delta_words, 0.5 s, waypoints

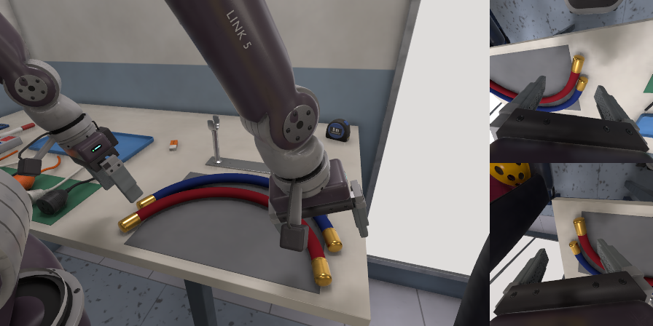R 110 304 309, 36 92 18, -93 33 15, 94. L -259 305 445, 28 95 12, -77 14 62, 94. Camera 405, -2 50 86, 100 4 0

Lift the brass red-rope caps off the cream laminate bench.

R down 14 near 1 tipnear 3 tipleft 5 close 38 L left 1 down 14 near 2 tipnear 2 tipleft 3 close 38
